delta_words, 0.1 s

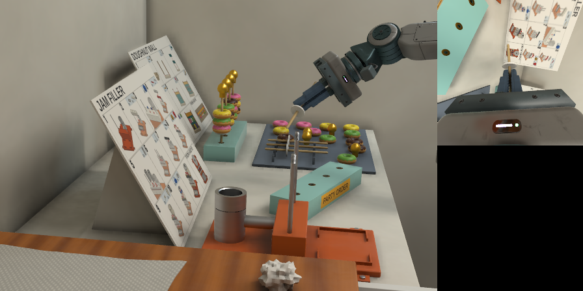R 185 294 1400, -80 60 -6, -59 -79 -16, 5. Base. Camera 485, 1 27 96, 100 -2 0

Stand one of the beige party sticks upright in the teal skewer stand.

R left 3 up 2 near 30 tipaway 13 ccw 13 tipleft 1 close 5 B500500500
